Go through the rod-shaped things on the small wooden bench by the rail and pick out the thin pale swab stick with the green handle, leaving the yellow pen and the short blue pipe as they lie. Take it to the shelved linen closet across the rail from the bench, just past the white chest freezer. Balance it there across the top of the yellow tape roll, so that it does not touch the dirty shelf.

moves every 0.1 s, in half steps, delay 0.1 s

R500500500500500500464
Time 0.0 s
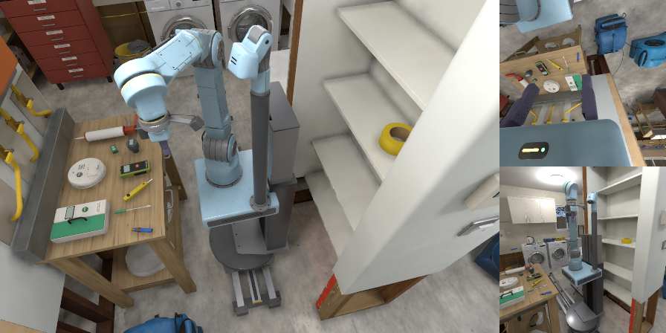C551 R445632373499600499522499402072e466606448

R489504497501506497500
R474508494500518496500
R453514490501530493500
R438520487501538490500
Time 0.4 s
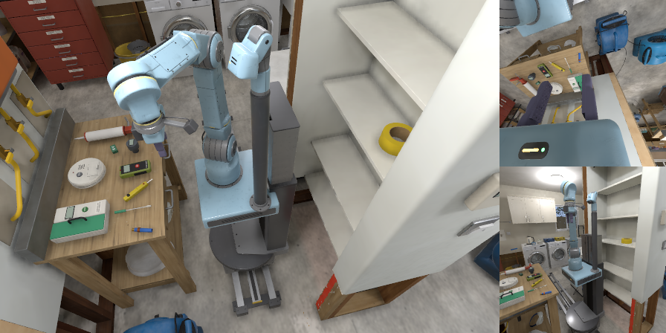C551 R440634372503600499509499400036e465606446

R425524485500546488500
R418530484499552487500
R414534486497556486500
R413536485495556487500
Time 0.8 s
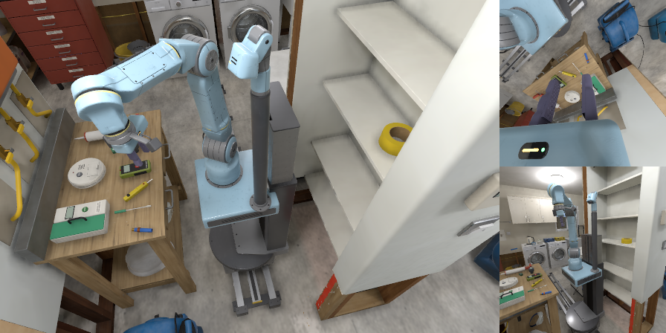C551 R422640369512599496471499404036e460607437

R413538487495556487500
R414540491493556488500
R414544494491556489500
R415546495490556490500
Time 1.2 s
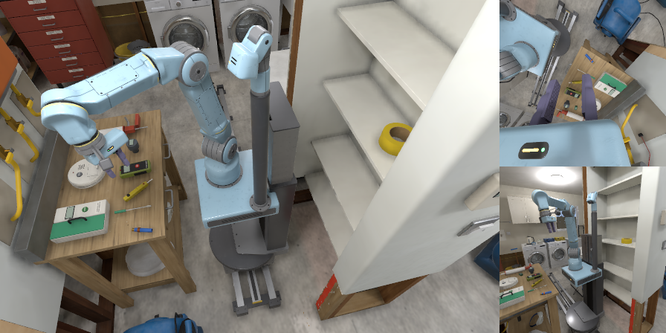C551 R403649367517597484434500425036e453608430

R418550498491556492500
R423554502489556492500
R423558506487556493500
R425560510486554496500
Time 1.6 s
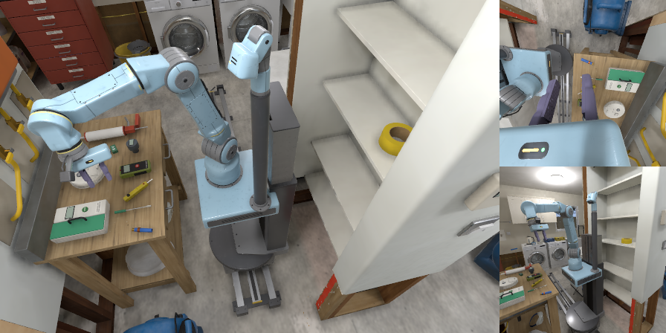C551 R385661367514594469408500460036e447610426

R427566513486556496500
R434568517485556497500
R439570523486556499500
R445574529487556501500e495504491
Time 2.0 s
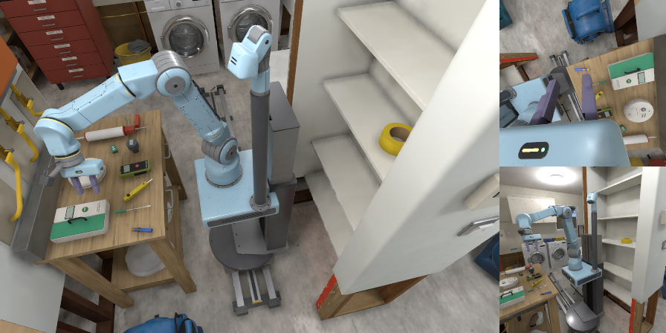C551 R370676371500590456400501502036e443611424

R451576532486556503500
R457580533487556505500
R464580538488554507500
R468582541486556508500
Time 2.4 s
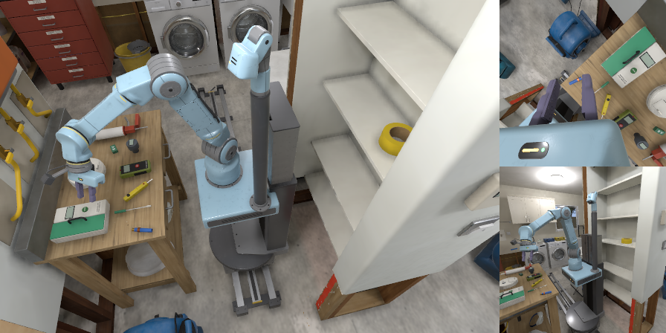C551 R359693379477584451410500544036e441612422

R478572538489548509500
R485560534492540507500
R491548528494532506500
R493542525496528505500
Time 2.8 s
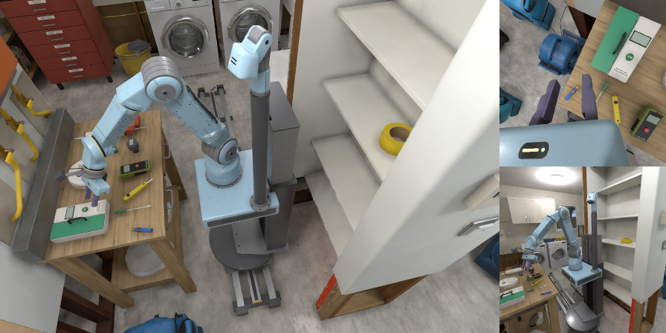C551 R355707386458579456428500570036e437614421

R497540523496526505500
R496536521496524505500e490508478
R496536521497524506500
R497540523497526506500e496520445
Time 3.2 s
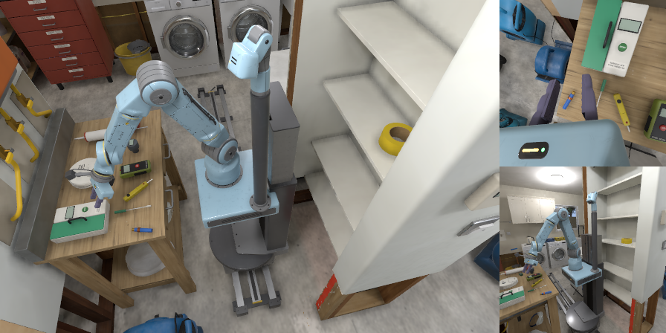C551 R354716391447576463443500582036e435616417

R497546527497532506500e496530424
R496560534496538509500e491546399
R498578545497542511500e481572377
R502590549497538511500e466590379
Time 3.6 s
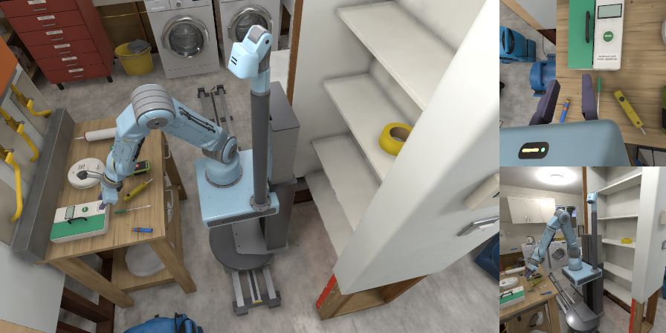C551 R354729399435572477467500594036e432626396

R506596547498526508500
R505592538500514504500
R505580525
R507562512
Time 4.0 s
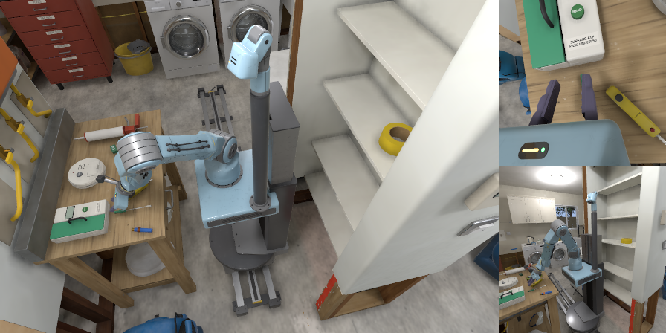C551 R355749407430569485479500598036e421646378

R504542507
R502524503
R500510500
hold
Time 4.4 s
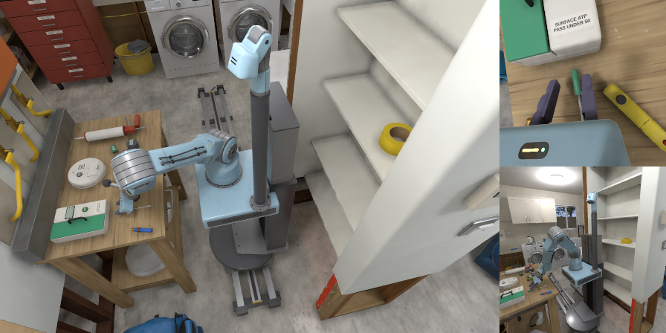C551 R356755408430569485479500598036e417653375

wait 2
R501502497
R502504495
R502506495
R500506496
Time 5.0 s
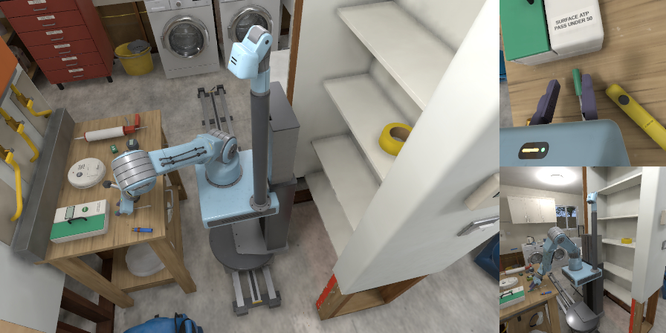C551 R356756407430570485479500598036e417654374

R500508496498498501500
R500508496
R501508497
R501508497
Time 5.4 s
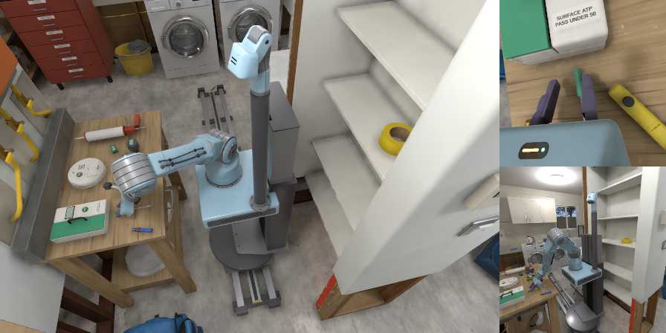C551 R356758406430569484478500598036e416656374

R501508497
R500510500
R500510500
R500512500
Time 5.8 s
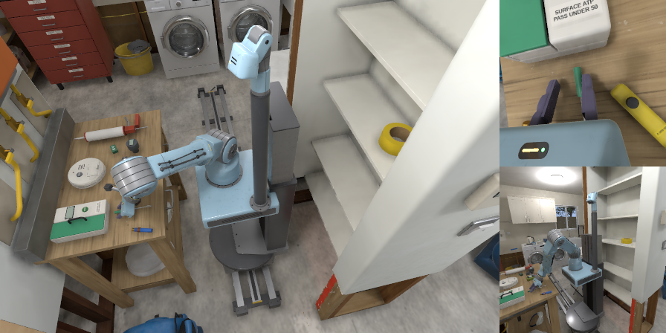C551 R356760406430569484478500598036e416658372

R500512500
R500510500
R500510500
R500500500
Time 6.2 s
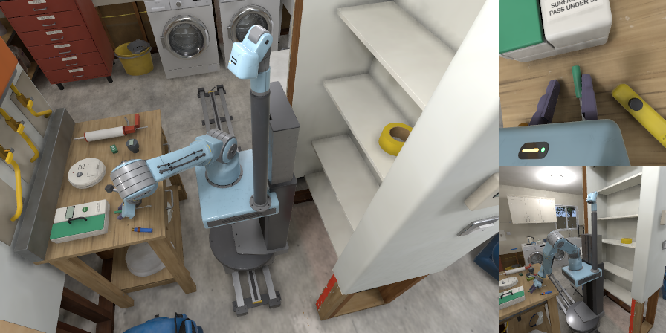C551 R356761406429569484478501598036e415660371

hold
hold
hold
hold
hold
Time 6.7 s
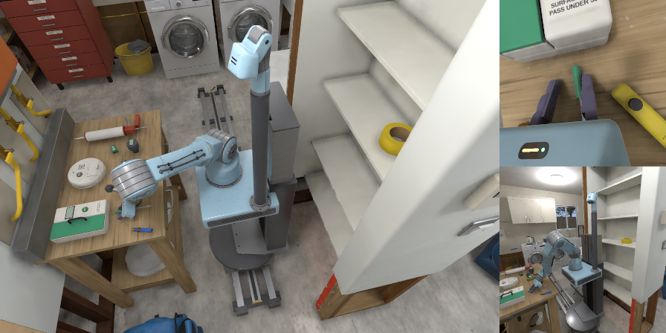C551 R356761406430569484478500598036e415660372

hold
R500498500
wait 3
R500500500500500500473
hold
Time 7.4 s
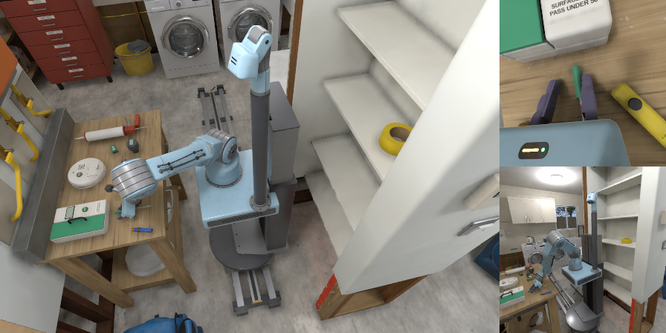C551 R356761406430569484478500598036e415660372

hold
hold
hold
hold
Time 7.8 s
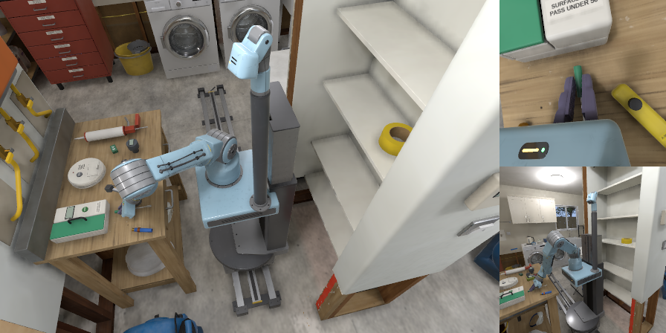C551 R356761406430569484478500598011e415660372

R500492500500500500497
R500480500
R503462496
R502444492
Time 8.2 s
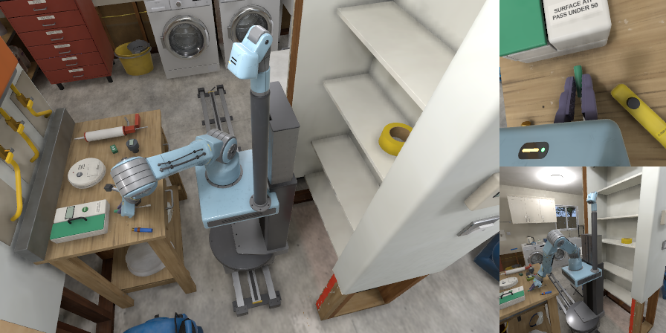C551 R356758406430569484478500598011e417654374

R506426483499496498500
R511410471499490498500
R518404462500480500500
R522406453500472500500
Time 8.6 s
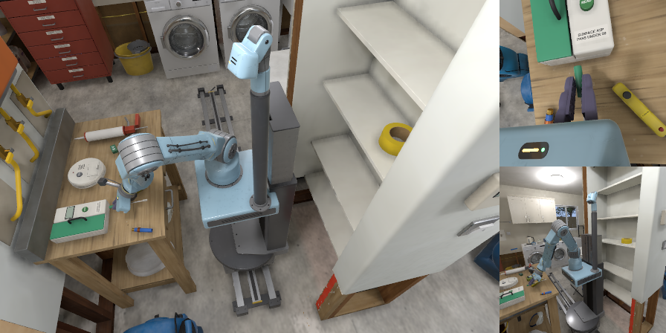C551 R358740401431569480473501596011e430634386

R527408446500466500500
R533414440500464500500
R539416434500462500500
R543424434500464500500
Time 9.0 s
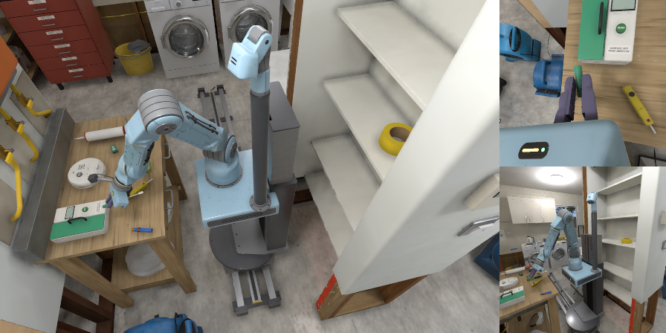C551 R364720389438569463449500586011e444617406

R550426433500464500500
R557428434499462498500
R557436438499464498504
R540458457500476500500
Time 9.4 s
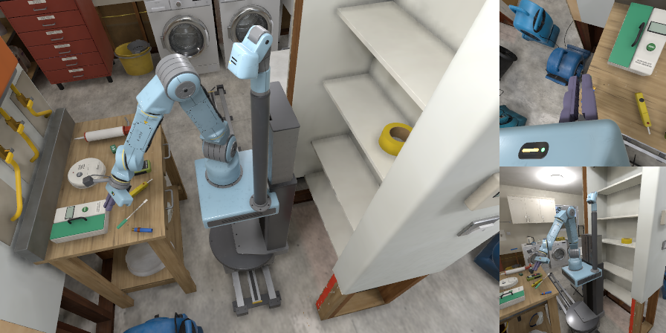C551 R376704374451569447427500568006e452609426

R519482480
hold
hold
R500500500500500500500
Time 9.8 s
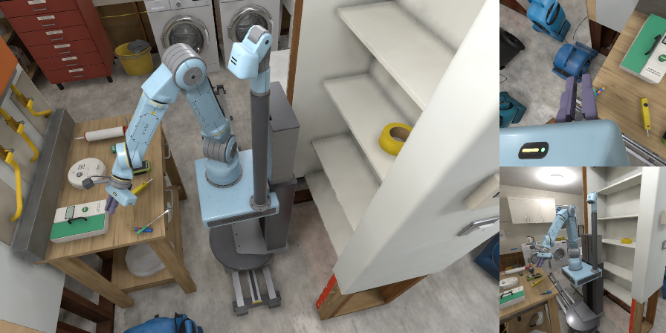C551 R380700370455569444422500563010e454608429

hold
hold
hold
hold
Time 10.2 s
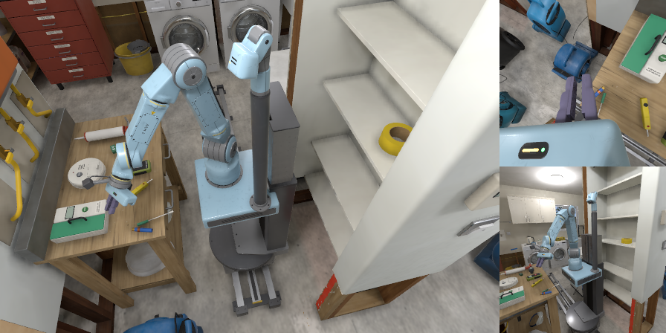C551 R380700370455569444422500563010e454608429

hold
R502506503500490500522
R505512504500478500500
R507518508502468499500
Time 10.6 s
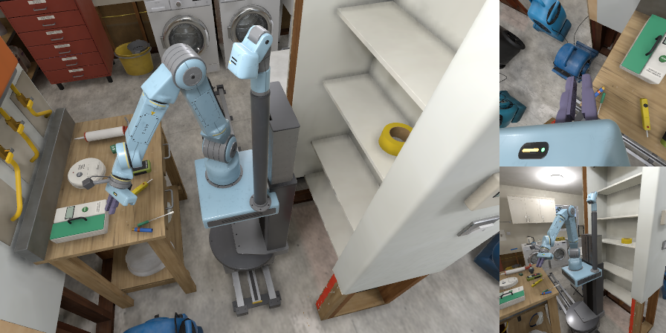C551 R380701371458569442419500559016e452609428

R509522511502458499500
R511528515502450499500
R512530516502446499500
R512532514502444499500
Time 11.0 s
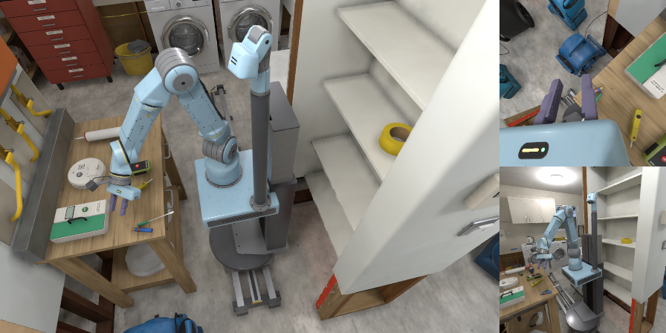C551 R382706373479571432404499528032e445611423

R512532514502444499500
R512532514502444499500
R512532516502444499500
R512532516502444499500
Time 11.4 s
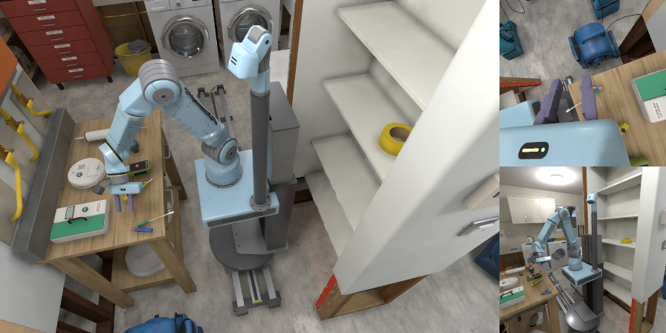C551 R385713377509572431401499486032e432616417

R511534515500444500500
R511534515501444502500
R509534516503444501500
R508534514503444501500
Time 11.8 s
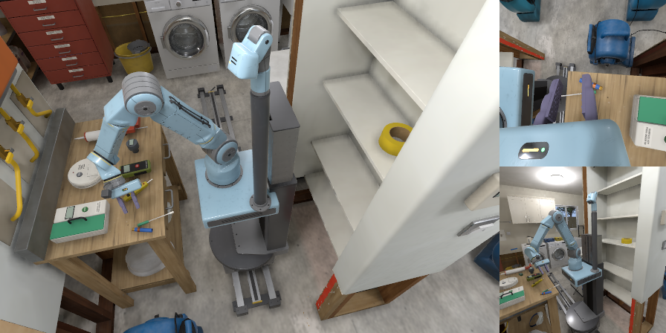C551 R387721380537573442416499446032e420623414

R508536514501444502500e458534475
R508536514501444502500
R509534511501444502500
R505536513501444502500
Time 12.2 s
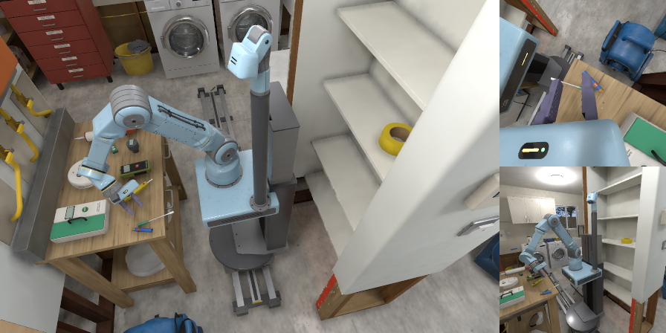C551 R389729383557574464447500415032e412630409

R503536514501446502500
R504536511501446502500
R504536511501444502500
R501536511499444503500
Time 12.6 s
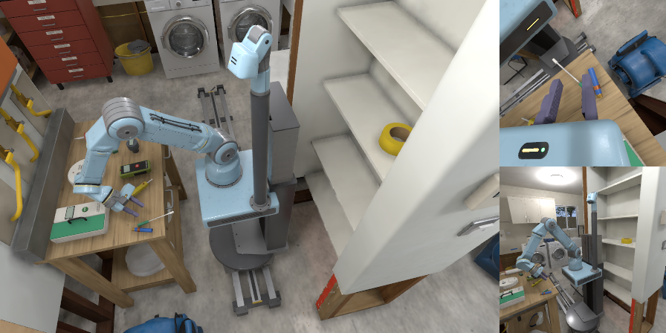C551 R390737386566575491487500401032e406637404

R500534509499446503500
R500536509499446503500
R500538509499448503500
R499544507499460503500e498528464
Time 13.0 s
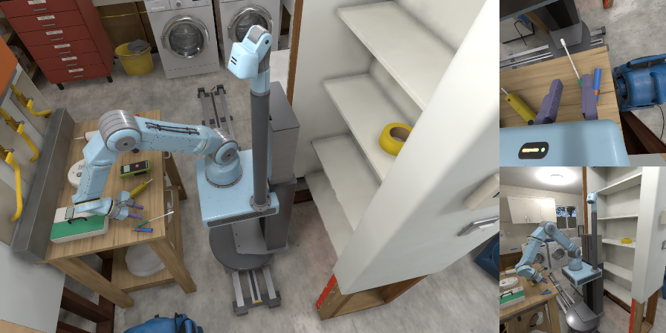C551 R390745388562576518529499404032e405642398

R498548505501472502500
R499542503501486502500
R500530500
R500514500
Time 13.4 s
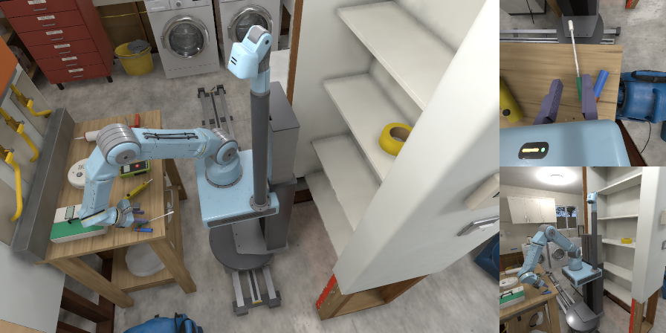C551 R390754389557577529545500411032e403648392

R500504500
hold
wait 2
R498502501
R499504503
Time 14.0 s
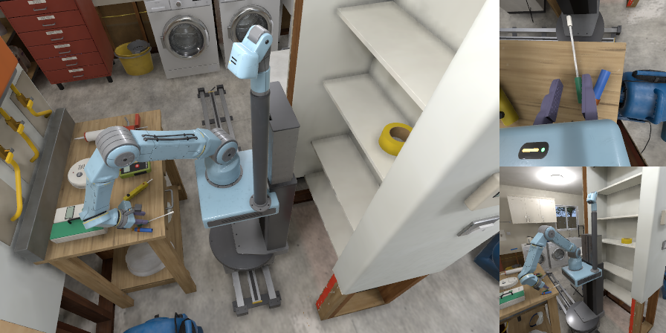C551 R390755389557577529545500411032e403649392

R497506504500502500500
R497506504
R497508504
R499508503500502500500
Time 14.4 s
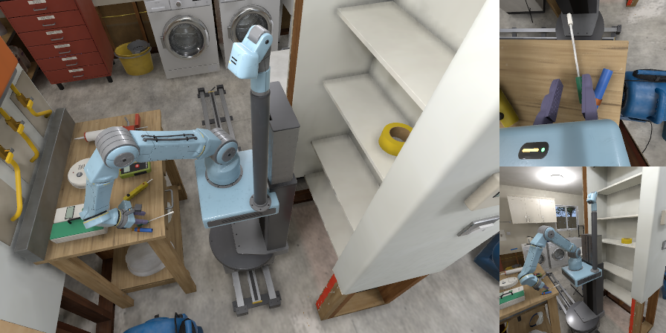C551 R389757390557577528544500410032e402650392

R501508502
R500510500
R500512500
R500512500
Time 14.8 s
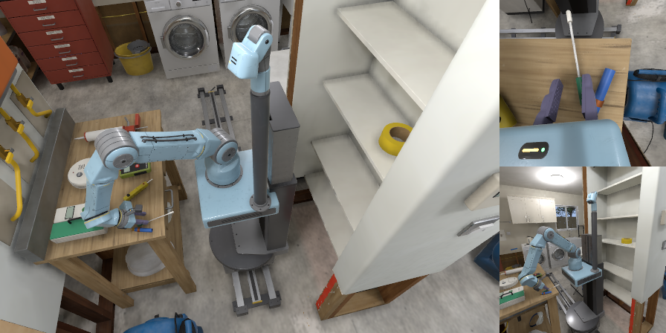C551 R389759390558577528543500410032e401651392

R500510500
R500510500
R500510500
R500510500
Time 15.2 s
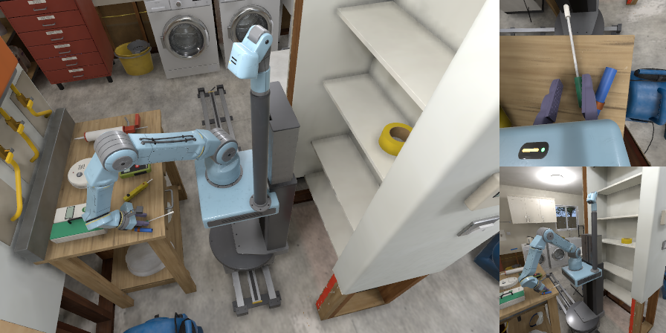C551 R389761391558577528543500410032e400653391

R500512500
R500500500
hold
hold
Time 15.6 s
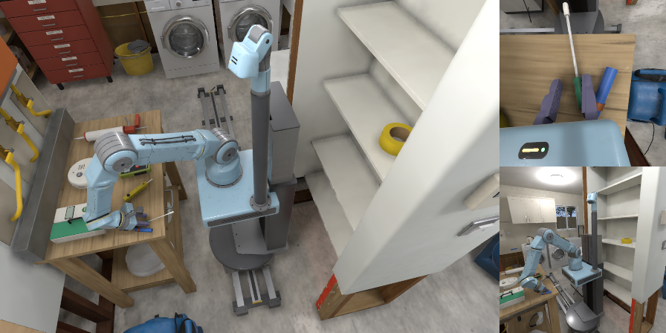C551 R389761390558577528543500410032e400653391

hold
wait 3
R500498500
hold
hold
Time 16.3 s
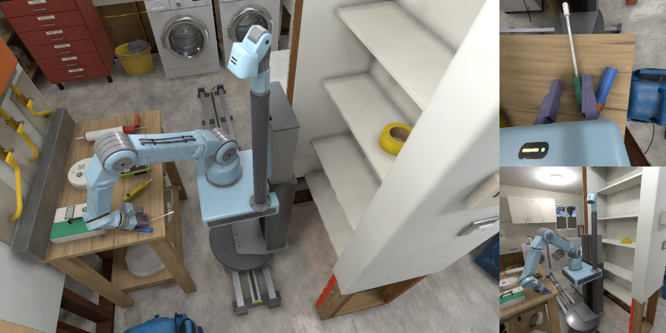C551 R389761390558577528543500410032e400653391

hold
R500500500500500500477
hold
hold
hold
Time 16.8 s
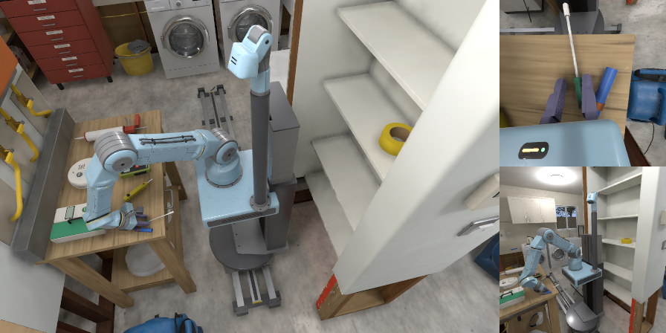C551 R389761390558577528543500410013e400653391

hold
hold
R500492500
R500478500500500500497
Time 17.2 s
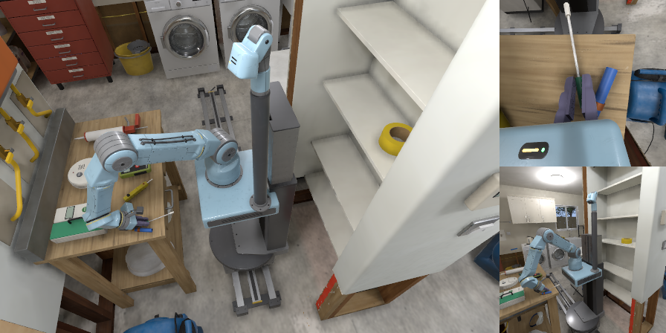C551 R389761390558577528543500410011e400652392

R503458498
R507440496
R515420494500508500500
R526402490500522500500
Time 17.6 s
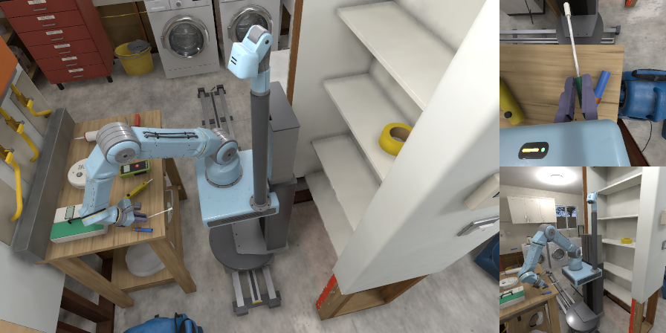C551 R391748390558577526541500409011e406643396

R540394485502536499500
R547394478501546497500
R556398473499550498500
R562402472500552500500
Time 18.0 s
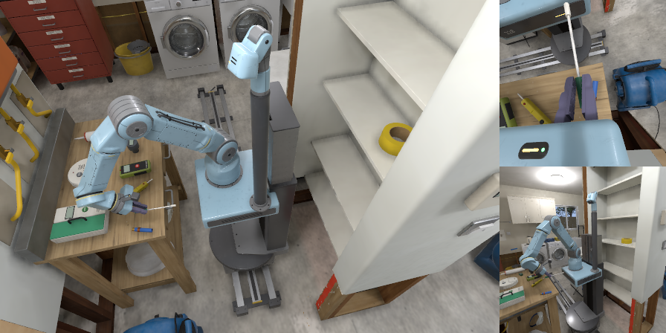C551 R401725385564577506510500400011e419626406

R568408471502552499500
R572412469501554497500
R575416467499554498500
R578422467500552500500
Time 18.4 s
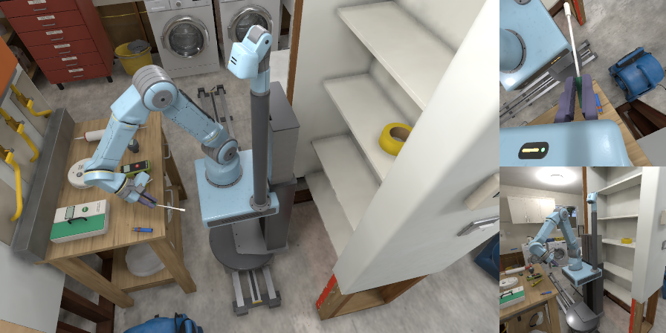C551 R417705378561577481470500405011e439613420

R582426465502552499500
R582430465502550499500
R582434465500550500500
R583440467500550500500
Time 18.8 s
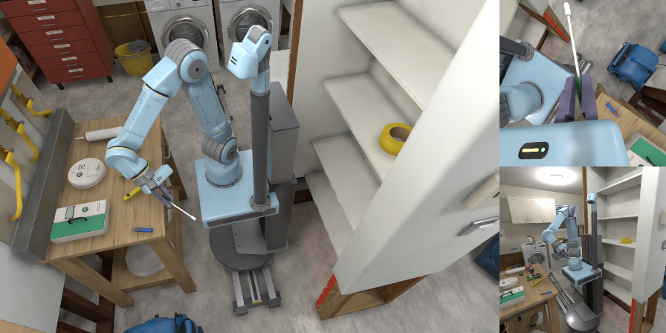C551 R435689370549577459436500424011e459607440

R581444468500548500500
R578450467500544500500
R573456470500540500500
R565462473500538500500
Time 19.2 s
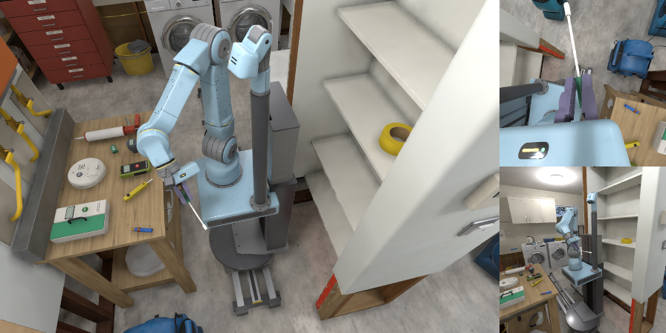C551 R453678364533577445414501450011e472607457

R557470475500530500500
R548476480498522501500
R533482486498514501500
R516492496
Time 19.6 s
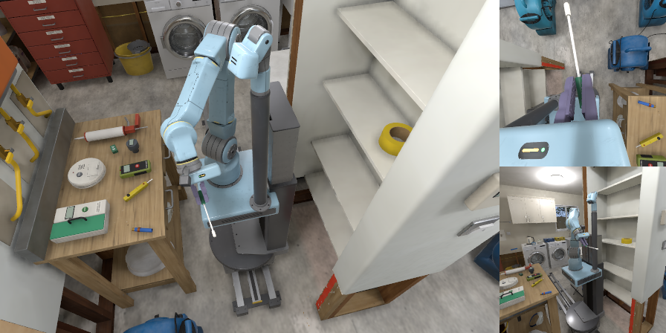C551 R463672359522576439406500466011e479609463

hold
hold
hold
B500500502
B500500507
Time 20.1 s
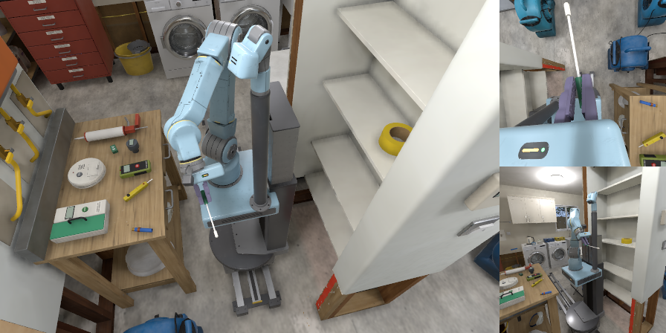C551 R464672359522576439406500466011e479609463

B500500514
B500500521
B500500528
B500500536
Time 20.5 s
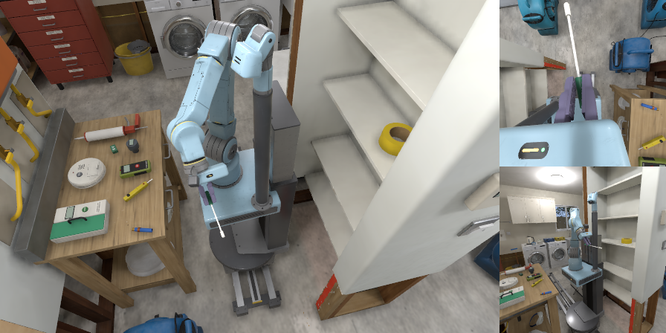C551 R469672358526576441408500461011e478609463

B500500543
B500500548
B500500554
B500500559
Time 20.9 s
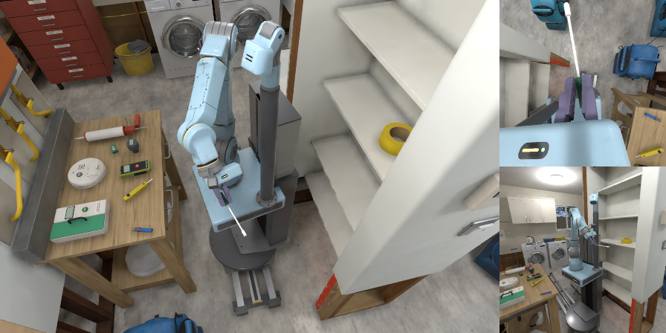C551 R482672358534576445415500448011e476609463

B500500565
B500500568
B500500572
B500500577
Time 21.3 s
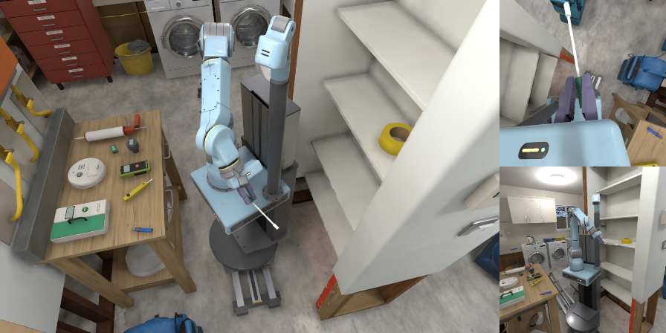C551 R501672360545576453428500431011e473609461

B500500579
B500500580
B500500582
B500500583
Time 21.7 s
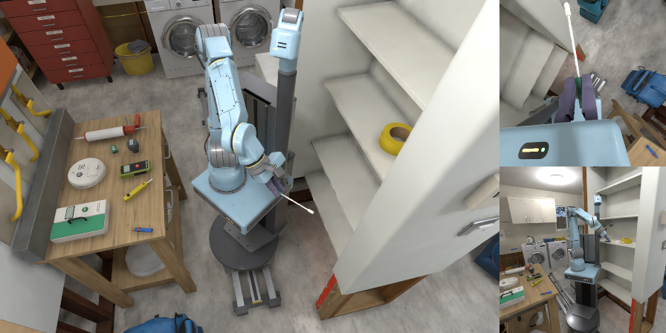C551 R523672368555576466447500415011e470609459

B500500583
B500500582
B500500581
B500500579
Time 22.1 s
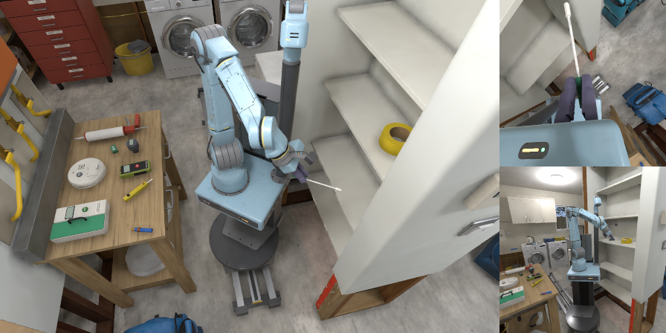C551 R542672381562576480470500405011e468609457

B500500577
B500500573
B500500569
B500500565
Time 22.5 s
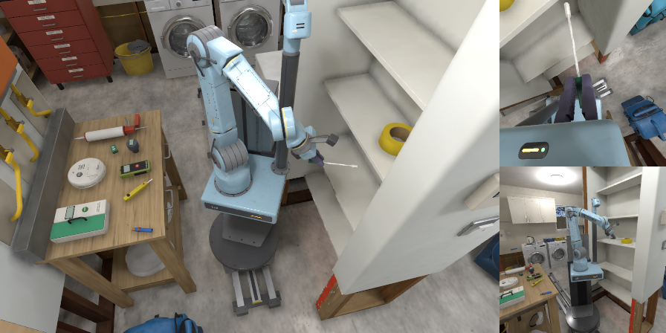C551 R555672397564576495492500400011e467609454

B500500559
B500500553
B500500548
B500500542
